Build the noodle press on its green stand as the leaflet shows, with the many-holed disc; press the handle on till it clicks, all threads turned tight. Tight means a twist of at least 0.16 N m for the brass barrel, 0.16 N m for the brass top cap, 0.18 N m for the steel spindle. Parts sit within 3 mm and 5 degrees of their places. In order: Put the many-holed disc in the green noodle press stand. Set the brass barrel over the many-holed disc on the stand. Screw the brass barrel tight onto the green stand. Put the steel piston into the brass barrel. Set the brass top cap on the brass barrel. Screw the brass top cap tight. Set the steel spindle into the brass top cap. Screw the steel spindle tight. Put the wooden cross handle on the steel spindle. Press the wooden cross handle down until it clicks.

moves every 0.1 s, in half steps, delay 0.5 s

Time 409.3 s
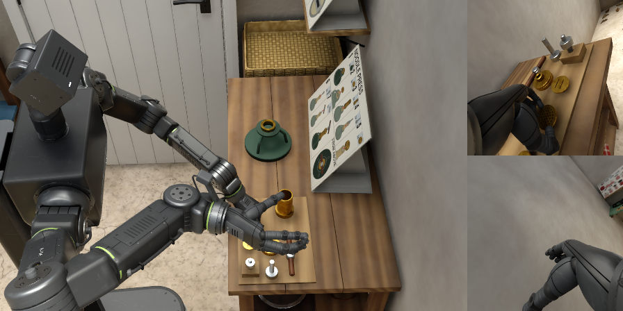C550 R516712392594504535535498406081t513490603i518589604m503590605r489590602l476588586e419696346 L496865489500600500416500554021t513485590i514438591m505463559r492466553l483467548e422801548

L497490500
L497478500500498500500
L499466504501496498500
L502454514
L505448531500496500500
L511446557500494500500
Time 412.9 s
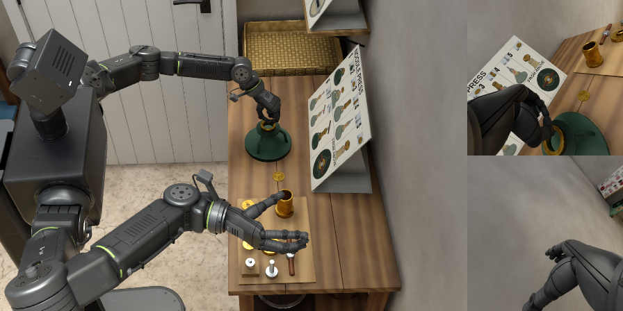C550 R516712393594504535535498406081t513490603i518589604m503590605r489590602l476588586e419696346 L514831565500600499409500541000t515468591i516458592m505463562r492467555l482467550e421774574

L524588414500478500500t499517501i498482500
L519584432500478500500t499515502i498485501
L510574451501480498500t499510501
L504556473501484498500
L501536488501488498500
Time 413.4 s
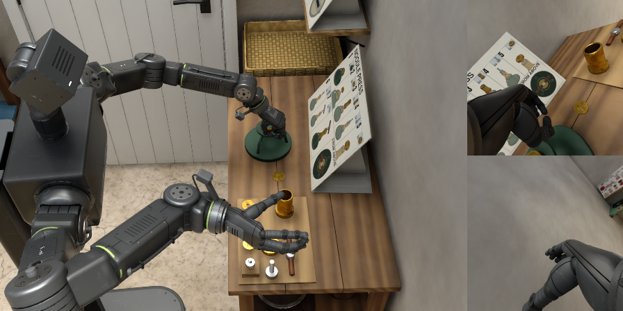C550 R516712393594504535535498406081t513490603i518589604m503590605r489590602l476588586e419696346 L519841550500600500405500531006t515474590i515447592m505463562r492467555l482467550e426781567

L497520498
hold
L497502500
hold
L500498500500498500500
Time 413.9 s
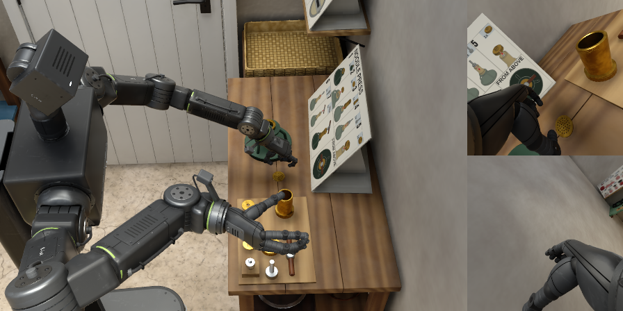C550 R516712392594504535535498406081t513490603i518589604m503590605r489590602l476588586e419696346 L522857538500600500401500517032t513491592i513430593m505463562r492467555l482467550e430789557

hold
hold
L497498500
hold
hold
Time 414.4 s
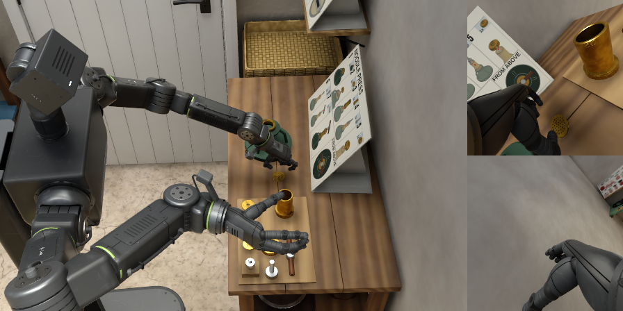C550 R516712392594504535535498406081t513490603i518589604m503590605r489590602l476588586e419696346 L522858538500600500401500515032t513492592i513430593m505463562r492467555l482467550e430790556

hold
L497502500
L496508502
L496518502
L495528504
L496534502
L497534500
L497532500
L497528500
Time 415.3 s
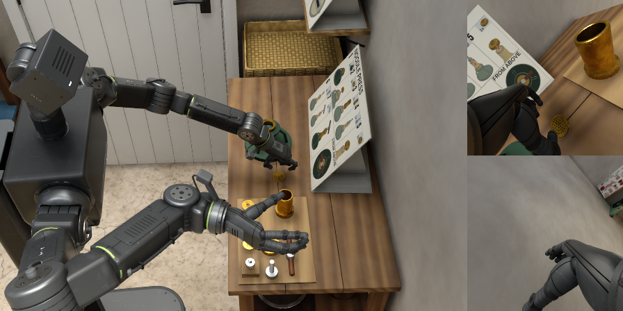C550 R516712392594504535535498406081t513490603i518589604m503590605r489590602l476588586e419696346 L522860538500600500401500515032t513492592i513430593m505463562r492467555l482467550e430790556

L497522500
L497516500t500497499i500502499
Lt500495499i500504499
L497506500i500505499
Lt500496500
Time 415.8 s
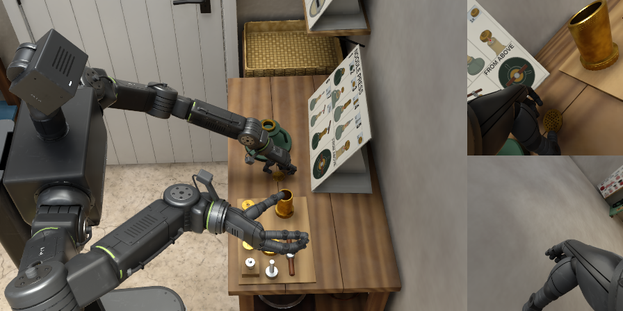C550 R516712392594504535535498406081t513490603i518589604m503590605r489590602l476588586e419696346 L522866539500600500401500515032t513492592i513430593m505463562r492467555l482467550e432792552

Lt501495500i501505500
Li501505500
hold
Li500505501
Lt500500499i500502500
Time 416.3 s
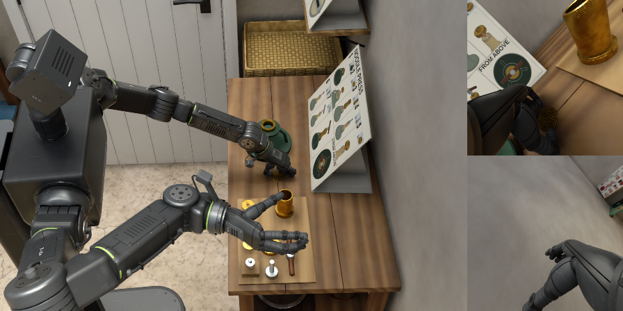C550 R515712392594504535535498406081t513490603i518589604m503590605r489590602l476588586e419696346 L522869539500600500401500514027t513488591i513433591m505463562r492467555l482467550e432793551

Lt500498499i500504499m500500498r500500498l500500499
Lt500496499i501504499l500500498
L496502499m500500497
Lr500499498l501499498
Lm500500498
hold
L497498498
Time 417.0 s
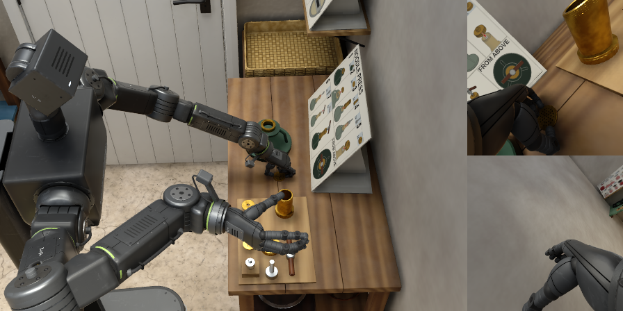C550 R516712392594504535535498406081t513490603i518589604m503590605r489590602l476588586e419696346 L522869539500600500401500514022t513485590i514437591m505463560r492467554l482467548e432793551

L497490498
L497476500
L498460503t500496499i500506499
L495444514t500495499i500507499m500500499r499500499l500500499
L491432526t501494499i501507498
L487418550t500493498i501508497r500500498
L484408567t501491498i502509497m500500499l500500499e475450566
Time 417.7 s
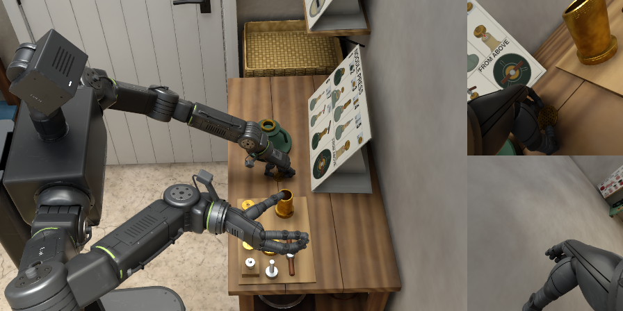C550 R516712393594504535535498406081t513490603i518589604m503590605r489590602l476588586e419696346 L522867539500600500401500514022t513485591i514438591m505463558r492466552l483466547e432792552

L482396578
L480392579t501490497i502510496m500500498r500499499l500500499
L481394582t501490497i501510496l500499499
L480410584t500493499i500506499m500499498r499499499l500499499
L480438587t499505502i499498503m500500506r500501506l500501505
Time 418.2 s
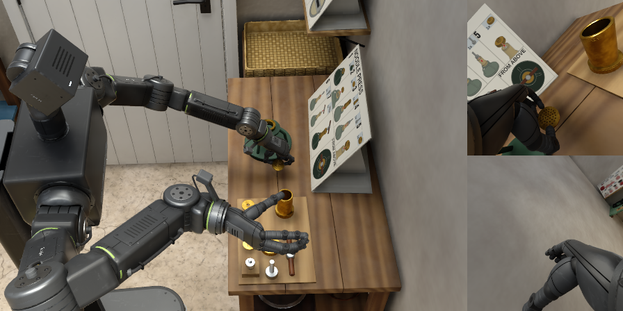C550 R516712392594504535535498406081t513490603i518589604m503590605r489590602l476588586e419696346 L520853546500600500401500514021t513485591i514438592m506463557r492466551l482466546e427787562

L486468564t500503502i499501504
L492490536t501501502i500501503r500501505
Lt501498501i501504501
Lt500496500i500505500
Lt500495500i501505500
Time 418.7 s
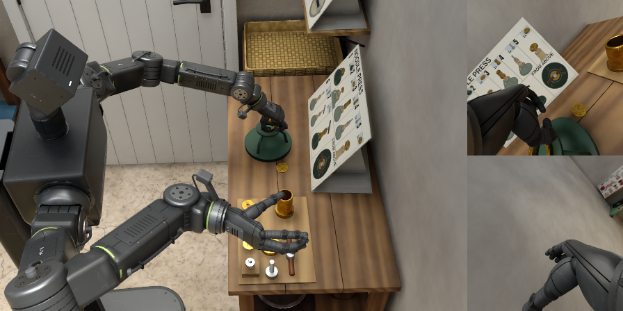C550 R516712393594504535535498406081t513490603i518589604m503590605r489590602l476588586e419696346 L516833565500600500401500515007t514475589i515449590m506463558r492466552l482467547e421775574

Li501505500
Lt500496500i501505500
Lt500496500
L501500496t500496500
L505502486t500496500
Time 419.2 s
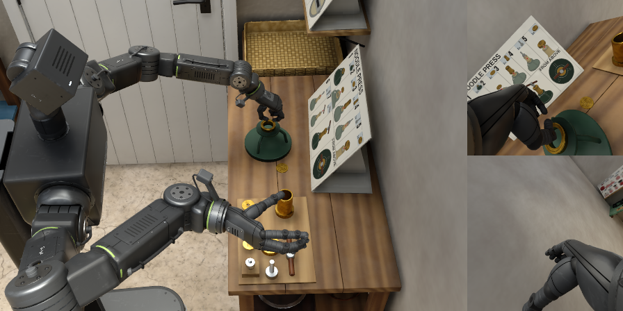C550 R516712393594504535535498406081t513490603i518589604m503590605r489590602l476588586e419696346 L516832568500600500401500515002t515473591i515453592m506463562r492466555l482467550e420774575

L511510471t500495499i500500499
L518526454500502500500t500498498i500502498
L526544440t500500499i500501499
L531566429500504500500t499510502i498491501
L532578427501504498500t498520503i497478502
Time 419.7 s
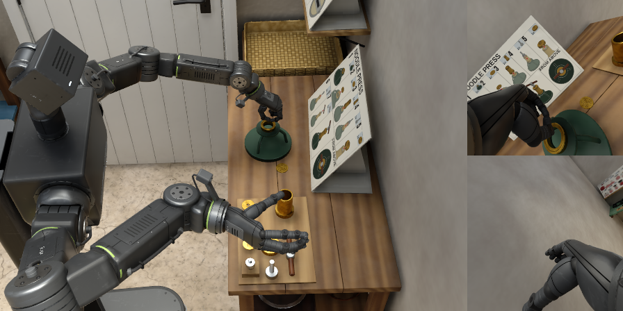C550 R516712393594504535535498406081t513490603i518589604m503590605r489590602l476588586e419696346 L516832567500600500401500514000t515468591i516458592m506463562r492466555l482467550e421774574

L527586434501504498500t499522502i497476501
L521580449501504498500t499517500i498481499
L513570465t500509499i499490499
L507552480501502498500t500504499
L503534490501502498500
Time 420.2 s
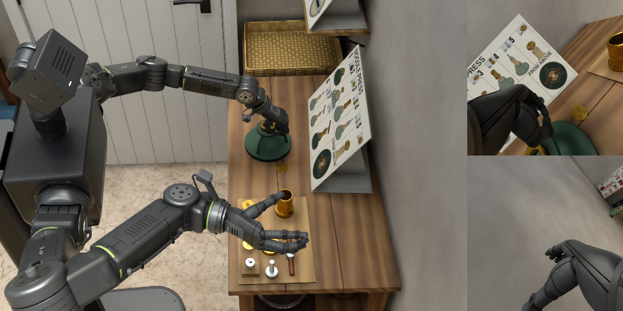C550 R516712393594504535535498406081t513490603i518589604m503590605r489590602l476588586e419696346 L522843555499600500401499516006t514475592i515449593m506463562r492466555l482467550e427781567

L500520497
L498508499
hold
hold
hold
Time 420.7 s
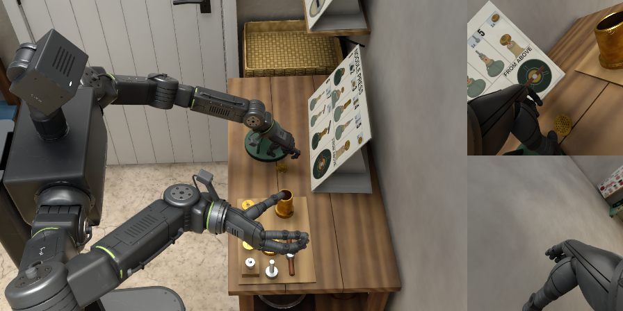C550 R516712393594504535535498406081t513490603i518589604m503590605r489590602l476588586e419696346 L525857547500600500402500519033t513492592i513429593m506463562r492466555l482467550e433787557

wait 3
L497502500
L497508500
L497518500
L496526499
L497530498
L496532499
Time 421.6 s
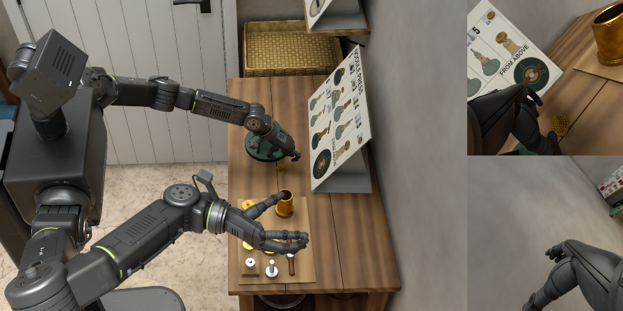C550 R516712393594504535535498406081t513490603i518589604m503590605r489590602l476588586e419696346 L525858548500600500402500519033t513492592i513429593m506463562r492466555l482467550e433788556

L497532500
L497528500
L497522500
L498514499
L497508500
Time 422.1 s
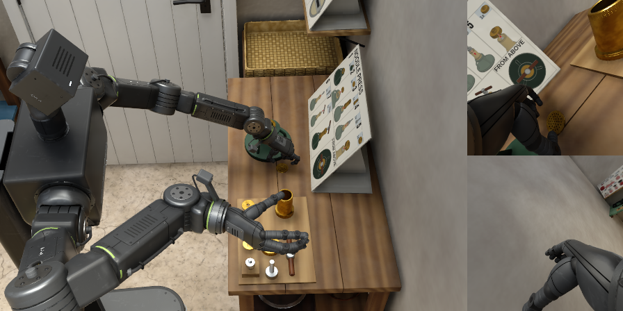C550 R516712393594504535535498406081t513490603i518589604m503590605r489590602l476588586e419696346 L525864548500600500402500519033t513492592i513429593m506463562r492466555l482467550e435789553

L498504499
L498506499
hold
hold
L497506500
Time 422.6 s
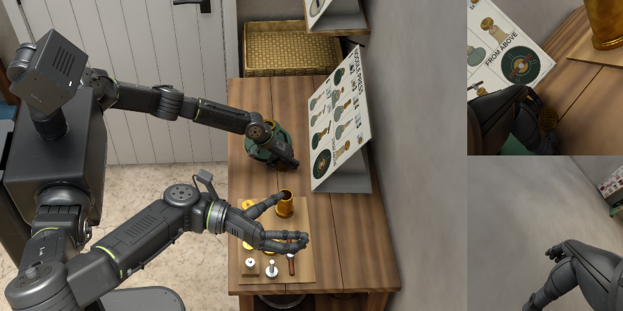C550 R516712392594504535535498406081t513490603i518589604m503590605r489590602l476588586e419696346 L525868548500600500402500519033t513492592i513430593m506463562r492466555l482467550e437790549

hold
hold
hold
Lt501494499i501505499
hold
L496504499t500495499
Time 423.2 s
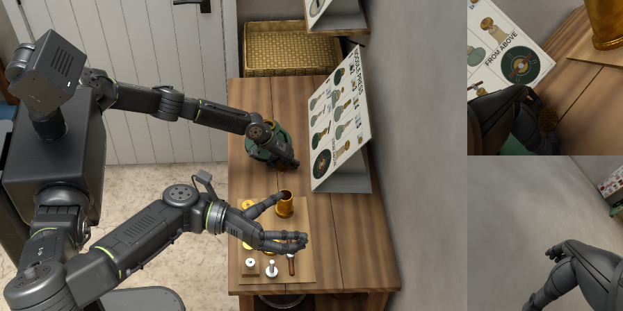C550 R515712392594504535535498406081t513490603i518589604m503590605r489590602l476588586e419696346 L525868548500600500402500519033t513492592i513430592m506463562r492466555l482467550e437790548

L496502499t500495500i500505500
Lt500495500i500505500
hold
Li501505501
Lt501500500i500502500r500500499l500500499
Lm500500498r500500498l500500498
Lt500499499m500500497l501500498
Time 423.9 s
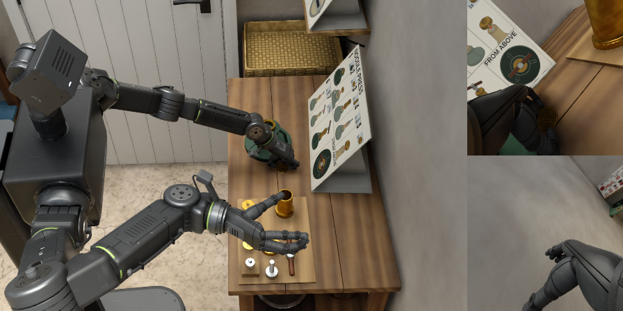C550 R516712392594504535535498406081t513490603i518589604m503590605r489590602l476588586e419696346 L525869548500600500402500519025t513487590i513436591m506463562r492466555l482467550e437790549

Lt500497500i501503500r500500498l501500498
Lm500500497r500500498l501500498
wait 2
L497496500
L496492499t500498499i500503499r500499499l500499499
L496484499
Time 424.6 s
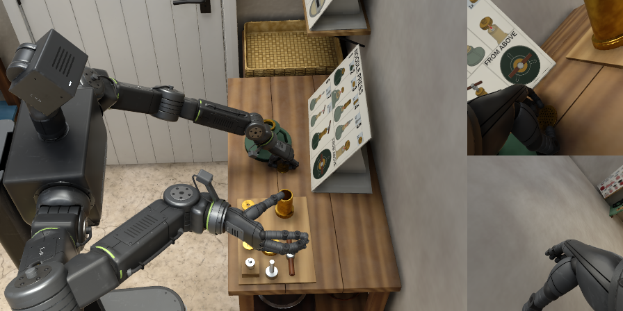C550 R516712392594504535535498406081t513490603i518589604m503590605r489590602l476588586e419696346 L525869548500600500402500519022t513485590i514438591m506463559r492466553l482467548e437791549

L496480499
L497476500
L497476500
hold
hold
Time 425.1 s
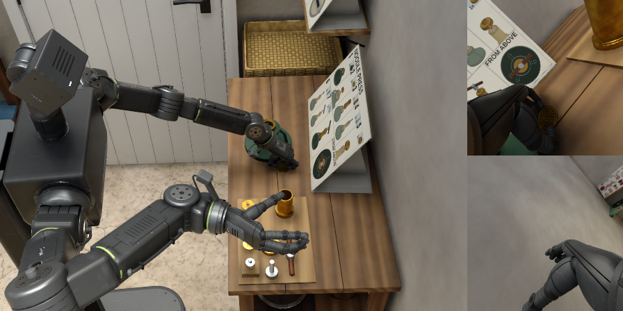C550 R516712392594504535535498406081t513490603i518589604m503590605r489590602l476588586e419696346 L525868548500600500402500519022t514485591i514438592m506463557r492466551l482466546e436790550

hold
hold
hold
hold
hold
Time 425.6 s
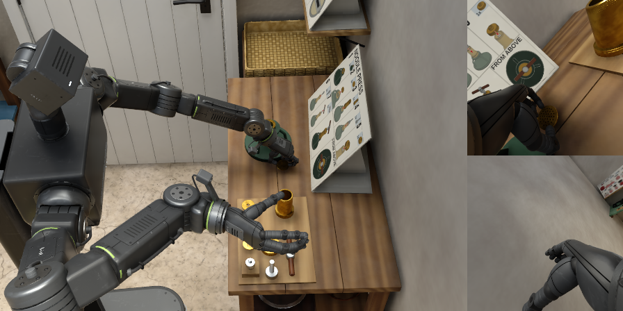C550 R516712393594504535535498406081t513490603i518589604m503590605r489590602l476588586e419696346 L525864548500600500402500519022t514485591i514438592m506463557r492465551l482466546e435789552

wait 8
L498494499
L498490499
L497482500
L497474500
L496464502
L496452502
L495440507e490476535
L494432508
L492428514
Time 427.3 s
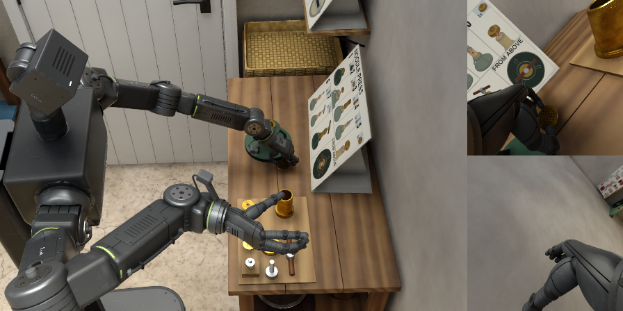C550 R516712393594504535535498406081t513490603i518589604m503590605r489590602l476588586e419696346 L525862548500600500402500519022t514485591i514438592m506463557r492465551l482466546e434789554

L489428522
L485432531
L483438542
L477450553
L473462559t499499500i501504499
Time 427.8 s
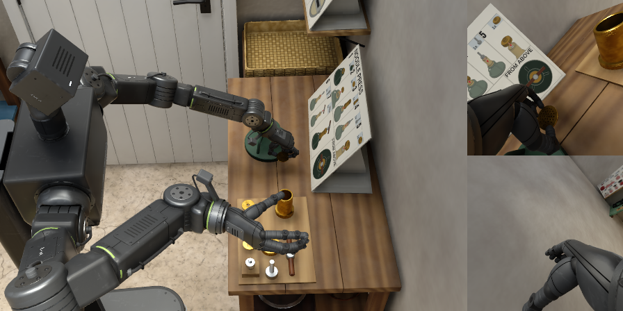C550 R516712393594504535535498406081t513490603i518589604m503590605r489590602l476588586e419696346 L525851549500600501402500519022t514485591i514438592m506463557r492465551l482466546e431784561

L471474565
L471484565
L472494564
L474500558
L478504548
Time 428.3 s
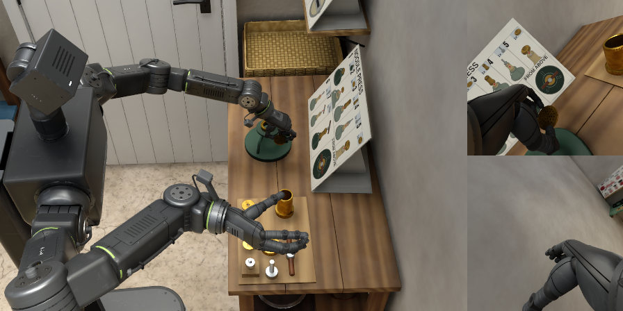C550 R516712393594504535535498406081t513490603i518589604m503590605r489590602l476588586e419696346 L521838558500600500402500519022t514485591i514438592m506463557r492465551l482466546e426778569

L483504534
L488504524
L492502514
hold
hold
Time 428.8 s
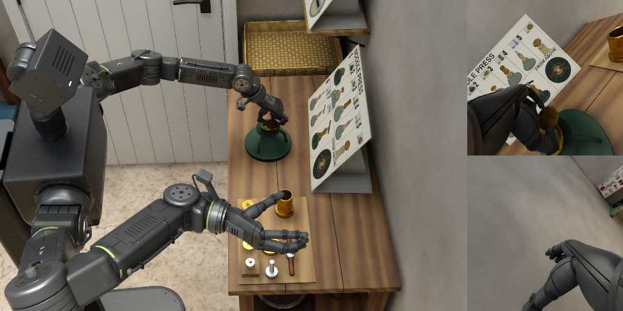C550 R516712393594504535535498406081t513490603i518589604m503590605r489590602l476588586e419696346 L516836570500600500402500519022t513485591i514438592m506463557r492465551l482466546e421776573

hold
hold
hold
hold
hold
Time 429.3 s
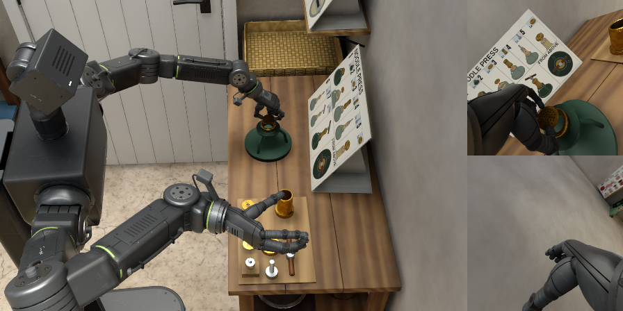C550 R516712393594504535535498406081t513490603i518589604m503590605r489590602l476588586e419696346 L514837574500600500402500519022t513485591i514438592m506463557r492465551l482466546e420776574

hold
hold
L498498496
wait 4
L497502500497500500500
L497506500493500503500
L498510499490500503500
L498510499490500503500
L498512499492500501500
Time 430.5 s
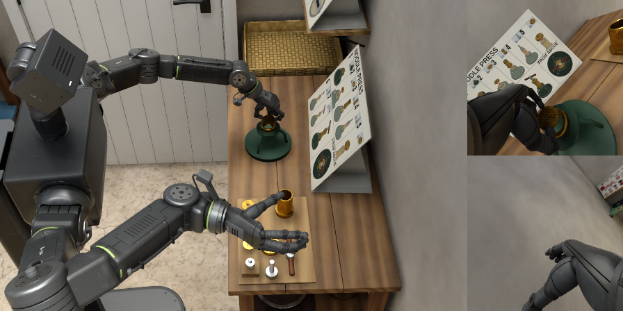C550 R516712393594504535535498406081t513490603i518589604m503590605r489590602l476588586e419696346 L514837574500600500402500519022t513485591i514438592m506463557r492465551l482466546e420776574

L498512499492500501500
L498512499490500503500
L498510499490500503500
L498510499
L499510502
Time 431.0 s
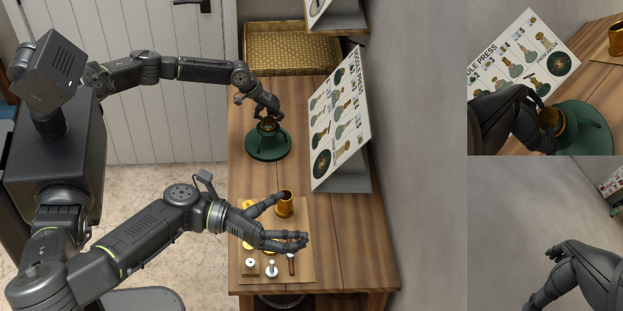C550 R516712393594504535535498406081t513490603i518589604m503590605r489590602l476588586e419696346 L514839574498600495402499519022t513485591i514438592m506463557r492465551l482466546e422777572

hold
L498502499t501498499i500503499
hold
hold
hold
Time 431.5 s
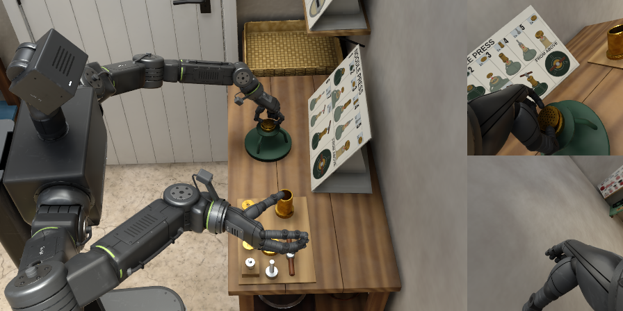C550 R516712393594504535535498406081t513490603i518589604m503590605r489590602l476588586e419696346 L514842574496599489402499519022t513485591i514438592m506463557r492465551l482466546e424778570

hold
hold
hold
L499498502
hold
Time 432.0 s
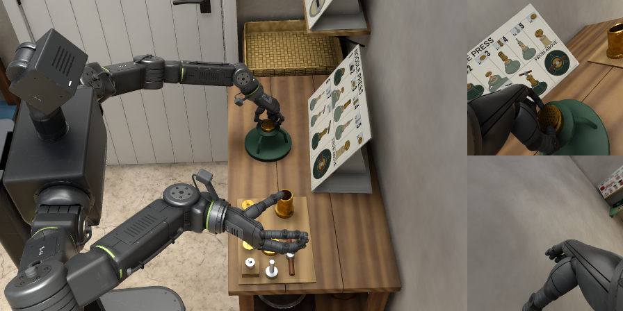C550 R516712393594504535535498406081t513490603i518589604m503590605r489590602l476588586e419696346 L514843574497599489402499519022t514485591i514438591m506463557r492465551l482466546e424779570

Lt500499499i500502499
Lt500499500i500501500
Lt500501500i500499500
Lt500502500i500498500
Lt500503500i500497500
Lt497505500i499494500m500500502r500500501l500500501
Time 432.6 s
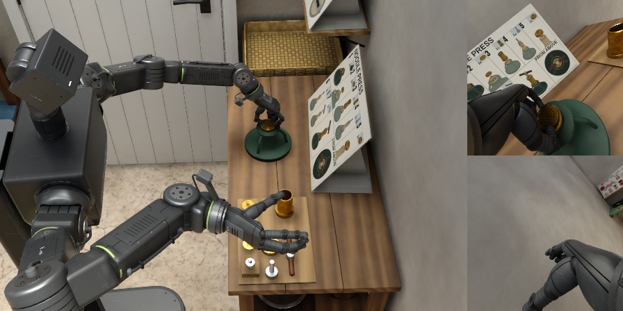C550 R516712393594504535535498406081t513490603i518589604m503590605r489590602l476588586e419696346 L514843574497599489402499519022t514485591i514438591m506463557r492465551l482466546e424779570

Lt499505501i499493501m500500503r500501502
Lt499505501m500500504r500501503
Lt500503501l500500501
Lt500501500r500500502l500500501
Lm500500501l500500501
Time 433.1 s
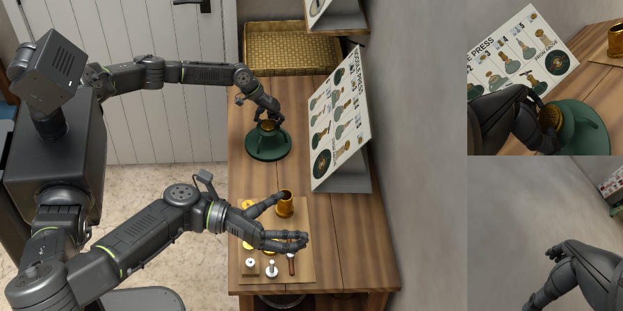C550 R516712393594504535535498406081t513490603i518589604m503590605r489590602l476588586e419696346 L514843574497599489402499519025t514488591i514436591m506463557r492465551l482466546e424779570

L497488498r500500501l500500501
L497476498l500500501
L498458499
L498446499l501501502
L498446499
L498456499l500501501
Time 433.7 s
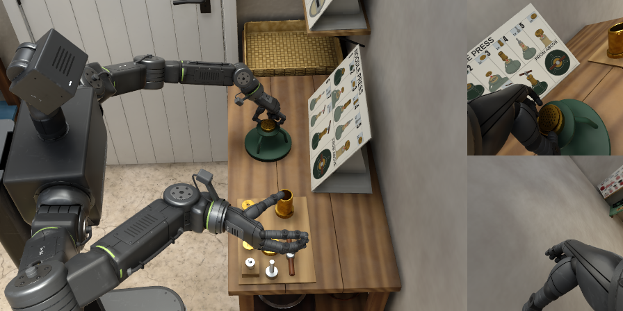C550 R516712393594504535535498406081t513490603i518589604m503590605r489590602l476588586e419696346 L514843574496599489402499519033t513492592i513430592m506463562r492466555l482466548e424779570

L498472499
L498486499
hold
hold
hold
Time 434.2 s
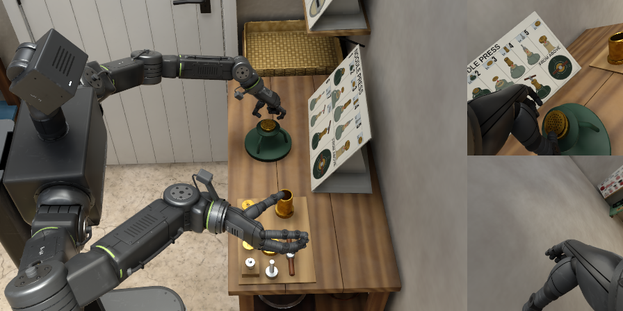C550 R516712393594504535535498406081t513490603i518589604m503590605r489590602l476588586e419696346 L514834574497599489402499519033t513492592i513430592m506463562r492466555l482467550e422775574

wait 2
L495504497501506498500
L493512495505512496500
L491524491511522495500e502504497
L491532489513528495500
L489536487513530495500
L491536489512526494500
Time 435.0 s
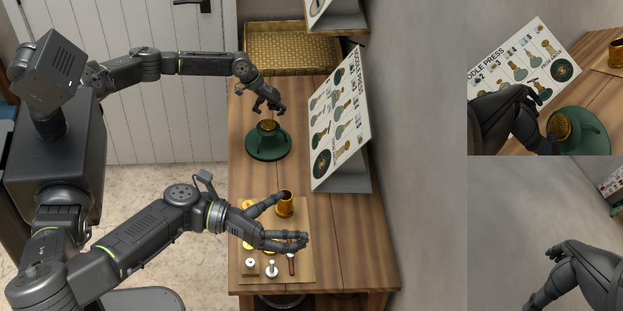C550 R516712393594504535535498406081t513490603i518589604m503590605r489590602l476588586e419696346 L514832574497599489402499519033t513492592i513430592m506463562r492466555l482467550e421774574

L491530491508518496500
L495522497
L496516499
L498510499
hold
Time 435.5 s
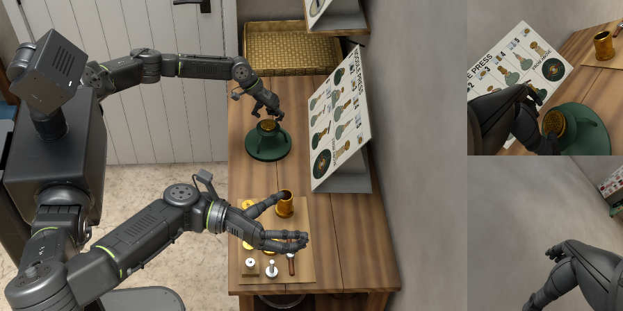C550 R516712393594504535535498406081t513490603i518589604m503590605r489590602l476588586e419696346 L513839572499600498407500537033t513492592i513430592m506463562r492466555l482467550e422776573

L498502499
hold
hold
hold
hold
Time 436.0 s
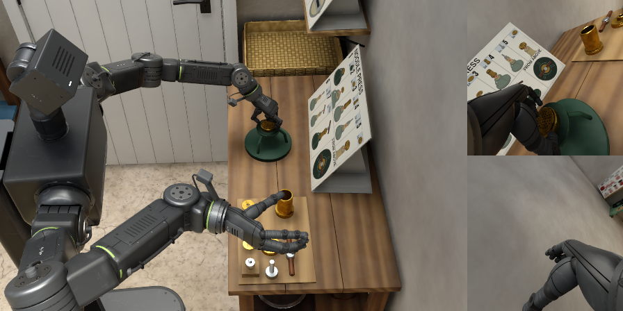C550 R516712393594504535535498406081t513490603i518589604m503590605r489590602l476588586e419696346 L513842572500600500409500541033t513492592i513430592m506463562r492466555l482467550e422778571

L496498499
L494498501
L493498503
L492498504
hold
L495498504
L496498502
